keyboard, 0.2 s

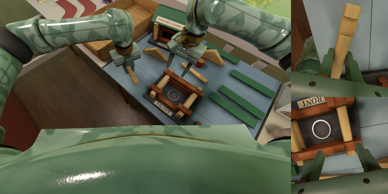R 130 348 274, -9 99 -12, -76 1 65, 64. L -78 406 315, 1 100 0, 89 -1 45, 23. Base. Camera 1325, 0 92 39, 100 0 0

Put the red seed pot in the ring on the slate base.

R> d36 f3 w28 i1 l1 L> d20 r13 s8 e8 x23
